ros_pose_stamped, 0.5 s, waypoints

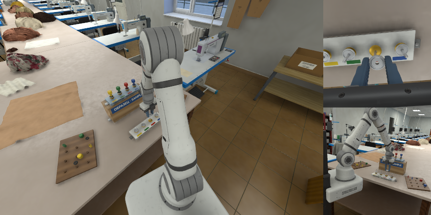R 505 -62 99, 0 0 -100, 30 -95 0, 27. Base. Camera -6 113 730, 61 -32 -73, -46 -89 0
pose: {position: {x: 0.5052, y: -0.0618, z: 0.0992}, orientation: {x: 0.988, y: 0.151, z: -0.001, w: 0.002}}
gripper: {position: 0.0270}
base: {forward: 0.0000, left: 0.0000, turn_left: 0.000}

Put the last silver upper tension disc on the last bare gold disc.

pose: {position: {x: 0.5027, y: -0.0581, z: 0.0919}, orientation: {x: 0.988, y: 0.151, z: -0.001, w: 0.001}}
gripper: {position: 0.0156}
base: {forward: 0.0002, left: 0.0000, turn_left: 0.000}
